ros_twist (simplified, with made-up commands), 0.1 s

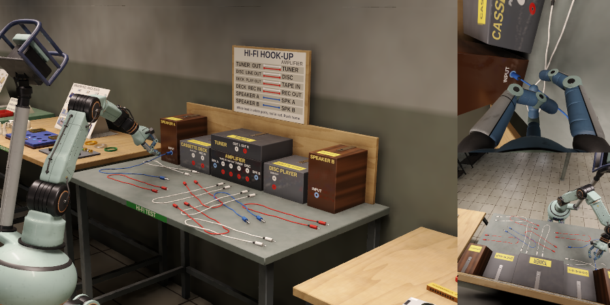R 642 239 87, 68 -22 -70, -66 23 -71, 28, tips 0 28 103, 16 10 147, -17 9 146. Base. Camera -935 -1950 745, 66 71 -24, 73 -68 0

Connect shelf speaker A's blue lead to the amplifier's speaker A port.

twist: {linear: {x: -0.110, y: -0.125, z: -0.008}, angular: {x: -0.04, y: 0.05, z: -1.43}}
gripper: {position: 0.028}
thumb: {thumb_x: 0.000, thumb_y: 0.000, thumb_z: 0.000}
index: {index_x: 0.000, index_y: 0.000, index_z: 0.000}
middle: {middle_x: 0.000, middle_y: 0.000, middle_z: 0.000}
cmd_vel: {linear: {x: 0.000, y: 0.000}, angular: {z: 0.00}}
